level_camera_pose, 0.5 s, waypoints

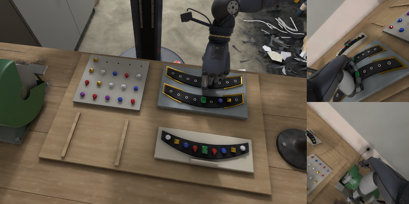R -326 242 411, 0 100 0, 0 0 -100, 96, tips 15 -12 123, 21 106 124, 4 106 125, -13 107 122, -28 104 102. L 158 555 388, -1 100 -6, 16 6 99, 10, tips 17 -30 105, 18 -64 107, 6 -45 63, -10 -43 56, -22 -42 51. Camera 585, 0 87 50, 100 0 0
R418561353500600500500500400096t500500500i500500500m500500500r500500500l500500500 L540639347499600494516506599010t500500500i500500500m500500500r500500500l500500500

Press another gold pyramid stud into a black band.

R419561353 L539636347499600494516506599013t500502501i499497500m500500507r500500505l500502505
